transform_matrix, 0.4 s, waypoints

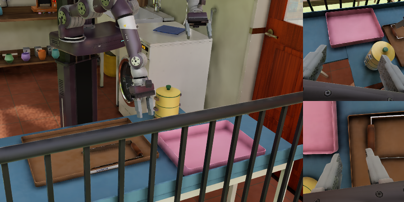R 584 -229 158, 32 -10 -94, -28 -96 1, 44. L 531 207 407, 57 -51 -64, -70 -71 -6, 94. Base. Camera 1448 -1246 851, -57 70 -43, 76 65 6
right matrix: 0.906 -0.277 0.320 0.584 -0.259 -0.961 -0.098 -0.229 0.334 0.006 -0.942 0.158; gripper: 0.044
left matrix: 0.426 -0.702 0.570 0.531 -0.483 -0.709 -0.514 0.207 0.765 -0.056 -0.641 0.407; gripper: 0.094
base: 0.000 0.000 0.000

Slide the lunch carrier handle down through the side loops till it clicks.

right matrix: 0.881 -0.383 0.277 0.610 -0.364 -0.924 -0.118 -0.298 0.301 0.003 -0.954 0.095
left matrix: 0.426 -0.703 0.570 0.531 -0.483 -0.709 -0.513 0.206 0.765 -0.057 -0.642 0.407
